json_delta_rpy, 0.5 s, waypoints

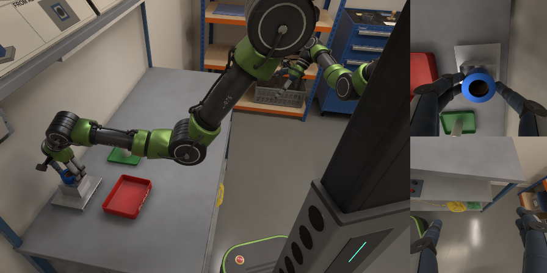R 652 -161 125, 42 44 -79, 89 -38 26, 126, tips 0 -75 146, 12 74 147, -12 74 147. L 280 774 103, 0 0 -100, 55 83 0, 51, tips 0 36 145, 12 -32 147, -12 -32 147. Base. Camera -391 482 796, 73 -19 -66, -24 -97 2

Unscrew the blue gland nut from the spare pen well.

{"right": {"position": {"x": 0.0, "y": 0.6, "z": 0.0}, "rotation": {"roll": 0.0, "pitch": -0.1, "yaw": 0.0}}, "left": {"position": {"x": 0.1, "y": 0.3, "z": -2.0}, "rotation": {"roll": -0.2, "pitch": -0.1, "yaw": -66.9}, "grip": 0.43, "thumb": {"thumb_x": 0.0, "thumb_y": 1.4, "thumb_z": 0.0}, "index": {"index_x": 0.0, "index_y": -1.3, "index_z": 0.0}, "middle": {"middle_x": 0.0, "middle_y": -1.3, "middle_z": 0.0}}, "base": {"forward": -0.1, "left": 0.1, "turn_left": 0.0}}
